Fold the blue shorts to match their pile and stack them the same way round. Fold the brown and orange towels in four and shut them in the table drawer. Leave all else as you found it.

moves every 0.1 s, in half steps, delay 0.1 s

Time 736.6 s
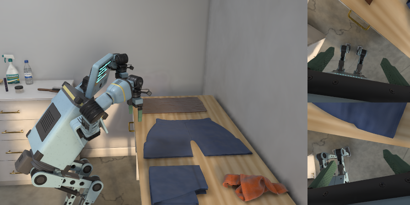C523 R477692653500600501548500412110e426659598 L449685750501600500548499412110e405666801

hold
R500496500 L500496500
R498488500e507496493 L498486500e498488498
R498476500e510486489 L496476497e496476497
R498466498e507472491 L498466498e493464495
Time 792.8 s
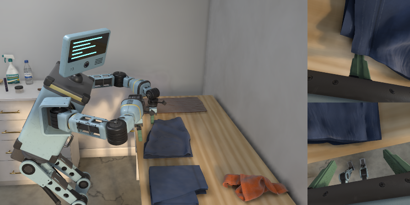C523 R483713636510599501510499401110e461667561 L503736724500600500510500401000e442673770

L514500514
L514500514
L512500514
L512500514
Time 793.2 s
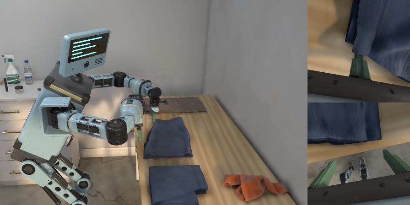C523 R483713636510599501510499401110e461667561 L506736727500600500510500401000e442673770

hold
L504500503
hold
L500500500
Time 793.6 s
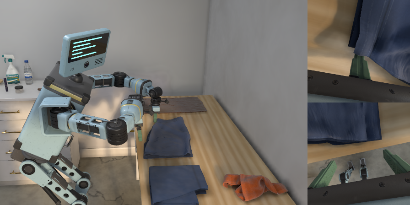C523 R483713636510599501510499401110e461667561 L507736729500600500510500401000e442673770

L498498500
L494490497
L491480493e499482504
L487476490
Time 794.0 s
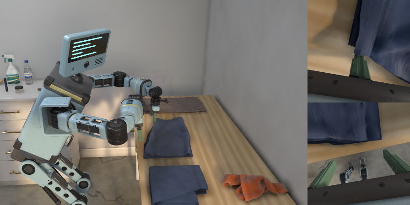C523 R484713636510599501510499401110e461668561 L506734728500600500510500401000e442671770

L486474486500500500520
L489464470500500498500
L491454452501500496540
R500500500 L491450442501500496500
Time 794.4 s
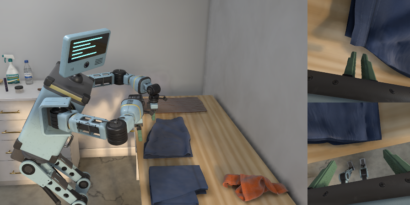C523 R483713636510599500510499401110e461668561 L504726721502600500510500400028e443667770

L491450444501500496532
L491450444501500496500
L490454448501500496500
L493472467
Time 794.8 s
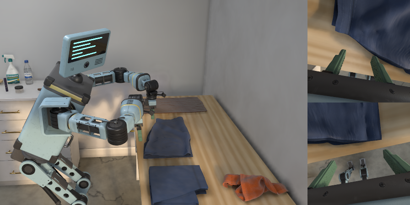C523 R483713636510599500510499401110e461668561 L502716709505600501510500401060e446662765

hold
hold
hold
hold
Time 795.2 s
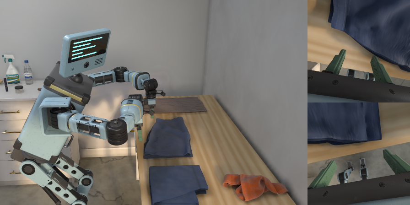C523 R483713636510599501510499401110e461668561 L501714708505600500510500401060e446662764

hold
B503501500
B511506500
B523512500
B535519500
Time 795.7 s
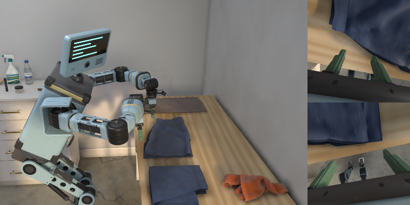C523 R487713638510599501510500401110e465668564 L505714710505600501510500400060e450662767

B545524500
B551527499
L502500500 B555528499
B555528499
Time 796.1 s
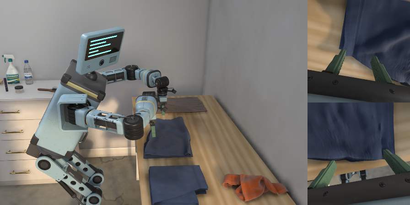C523 R508713652510599501510499401110e485668577 L526714724505600500510500400060e470662780

B552527500
B546525500
B538521500
B527515500
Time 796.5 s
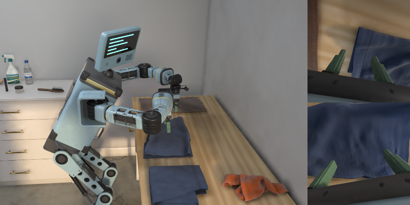C523 R528713665510600500510499401110e504668590 L546715737505600500510500400060e490662793

B516508500
hold
hold
hold
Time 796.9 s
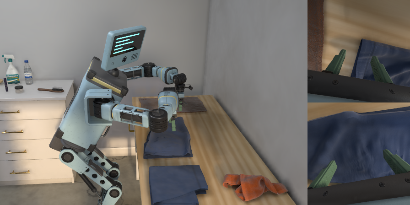C523 R531713667510600500510499401110e508668593 L549714739505600500510500400060e494662795

hold
hold
hold
hold
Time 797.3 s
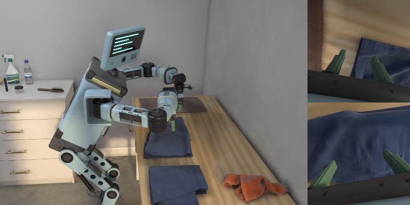C523 R531713667510600500510499401110e508668592 L549714739505600500510500400060e494662795

R485500530501500492490 L499504494
R470502562502500486480 L502508488
R464504577500500484500 L502510486
R464504577501500482490 L502508488
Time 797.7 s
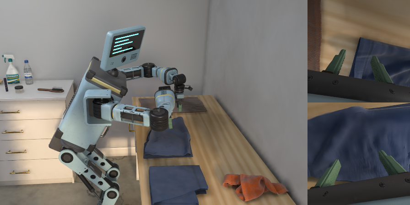C523 R526714678518598501510499400090e512668601 L549716737505600500510500400060e495662794

R464502573503500482500 L502508486
R464502573503500482490e519492572 L502508486
R464502573502498484500e516492577 L502510486
R466504576502498484497e511494583 L500510486
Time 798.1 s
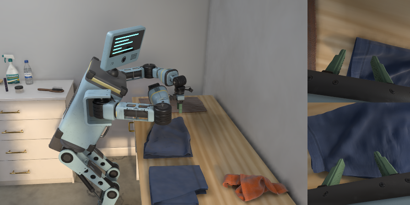C523 R518714694530595503510499401070e516667617 L550717734505600500510500400060e496663791

R480512574502500488500e508500580 L500512484
R493522570501500494496 L501514480
R499528569501500496500 L499518480
R501526571501500494497 L501512480
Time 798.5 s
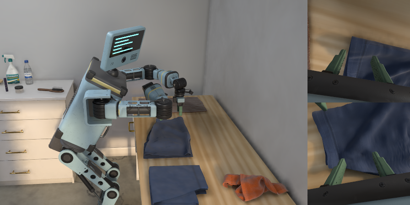C523 R515718709536593503510499400063e517668634 L550720730505600501510500400060e497665788

R499528571 L501514480
R498526566503500496500 L501514482
R500516540 L500508488
R500504512500498498500
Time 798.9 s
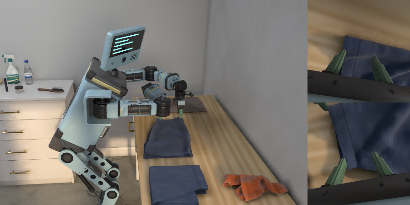C523 R515723722539592504510500400060e515672646 L550723727505600501510500400060e498666786

hold
L500500500
hold
hold
R504514501e500498498 L500514498
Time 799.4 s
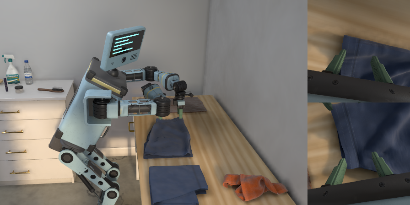C523 R515723722539592504510500401060e515671646 L550723727505600500510500400060e498666786

R506528499 L500528498
R506534499 L500536498
R504534499 L500534498
R504532499 L501534496
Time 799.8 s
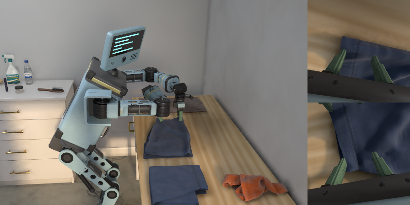C523 R516729722539592504510500401060e515674646 L550729726505600500510500400060e499670785

R506530499 L501532496
R504522499 L500522498
R502512500 L500510500
R502506500 L500506500
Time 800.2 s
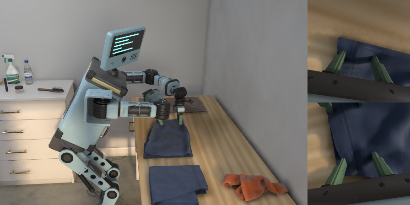C523 R517734722539592504510500401060e515677645 L550735726505600501510500400060e499672784

R502506500 L500506500
R502506500 L500506500
R502506500 L500506500
hold
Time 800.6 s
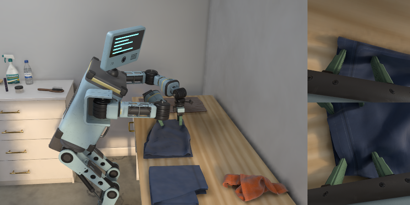C523 R517735722539592504510500401060e515677645 L550736726505600500510500400060e499673784

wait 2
R500504500 L500504500
R500506500500500500490 L500504500500500500490
R499504504500500500490 L499504504500498500490
R501504506498500500490 L499504508500500500490
